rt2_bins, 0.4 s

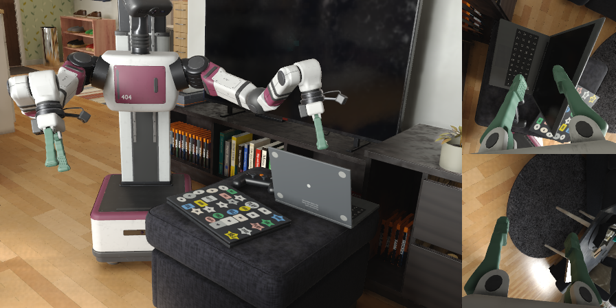R 663 -162 616, 46 19 -87, 88 -1 47, 100. L 521 554 628, 21 24 -95, 96 -25 15, 50. Camera 1787 135 1047, -94 11 -34, 11 99 4

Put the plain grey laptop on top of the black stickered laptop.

0 128 128 128 128 128 128 0 160 84 147 165 137 45 127
